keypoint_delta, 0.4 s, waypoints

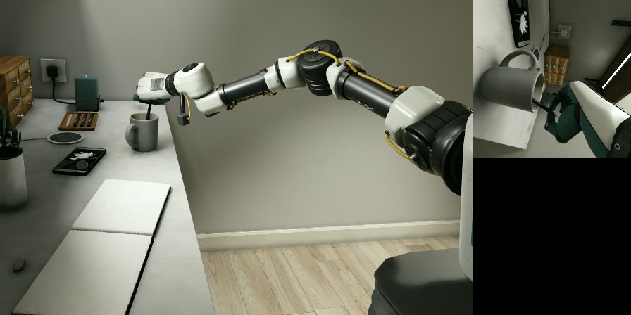R -226 312 1144, -21 53 82, -98 -12 -17, 0, tips 18 35 108, 19 53 109, 6 44 64, -10 42 57, -22 41 52. Camera 437, 3 38 93, 100 -8 0

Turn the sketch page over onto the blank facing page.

R500500500567507512435491489t499457516i496553514m500500508r500498505l500499504
